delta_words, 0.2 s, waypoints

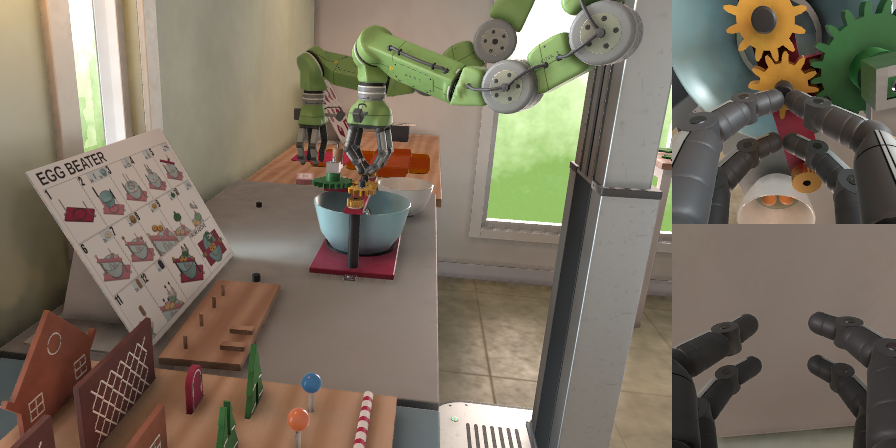R -56 319 1581, 0 100 0, -27 0 -96, 35, tips 18 -26 146, 18 26 147, -18 26 147, -18 -26 147. L 79 271 1259, 0 100 -1, -91 0 41, 0, tips 18 8 145, 18 -8 145, -18 -8 145, -18 7 145. Base. Camera 1269, 1 31 95, 100 -3 0

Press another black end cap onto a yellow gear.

R right 1 up 1 near 1 tipaway 0 close 1t500500500i500500500m500499500r500500500 L right 1 up 11 near 1 tipaway 0 open 26t500513501i500487501m500488501r500513502 B500500500
